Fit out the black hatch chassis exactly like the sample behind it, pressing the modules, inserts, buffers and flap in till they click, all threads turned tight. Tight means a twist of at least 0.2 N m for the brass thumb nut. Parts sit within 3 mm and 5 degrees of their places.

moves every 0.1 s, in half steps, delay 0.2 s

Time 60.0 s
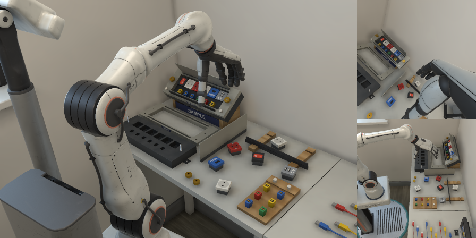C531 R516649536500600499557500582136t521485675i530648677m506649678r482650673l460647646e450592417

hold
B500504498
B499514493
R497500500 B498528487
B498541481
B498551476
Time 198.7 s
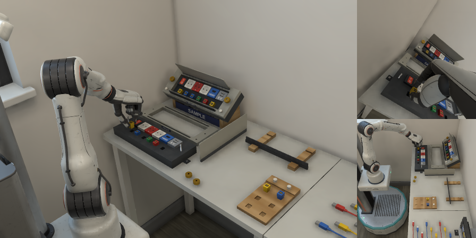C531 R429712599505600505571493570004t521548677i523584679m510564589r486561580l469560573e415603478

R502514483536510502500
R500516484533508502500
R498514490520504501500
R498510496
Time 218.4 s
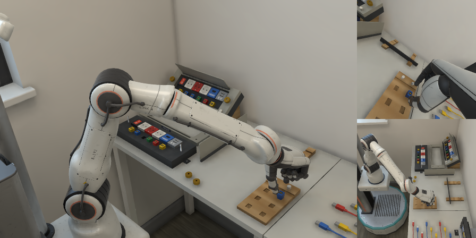C531 R565716492505600505572493569019t522538677i521594679m509562605r486557594l470556585e450608461

R502524501t500506500i501493500
R502508501498500499500t500505500i501493500
Rt500506500i501493500
Rt500503499i500496499
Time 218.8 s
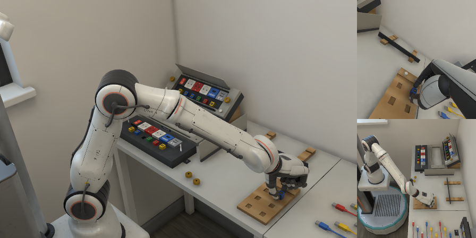C531 R565723493505600505574493567007t522546677i522585679m509562605r486557594l470556585e452609462

Rt500509497i501491497m500500497r500500497l500500498
Rt501515495i502485495m500499495r500500496l501500496
Rt501518494i502484494m500500495r500500496l501501496
Rt502518495i503483494m500500495r500500496l501501496
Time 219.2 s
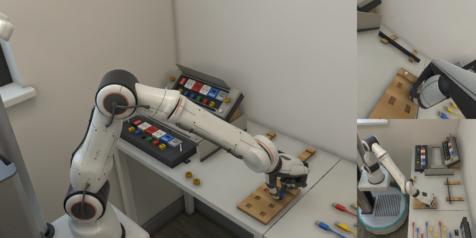C531 R565723493505600504574493567004t521547677i522583679m509562602r486557591l470556582e452609462

Rm500500496r500500496l501501496
R497496500m500500496r500501496
R497482500m500500496r500501496l500501497
R496466502m500500496r500501496l500501497
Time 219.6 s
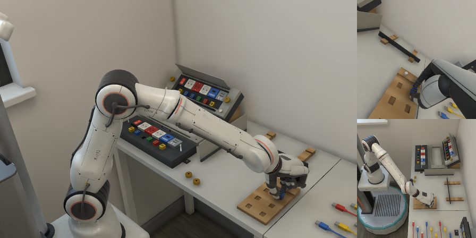C531 R565723493505600504574493567004t522548677i523583678m509563596r486557586l470557577e452608462

R484452512m500500496r500501496l500501497
R466446526m500500496l500501497
R439448545m500501496r499502498
R416456562
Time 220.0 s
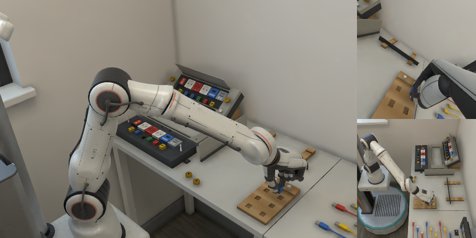C531 R560712497506600505574493567004t522548677i523583678m509563591r486558581l469559573e445606463

R406466572500498500500
R402474573r500502498
R400482575500498503500
R400486575
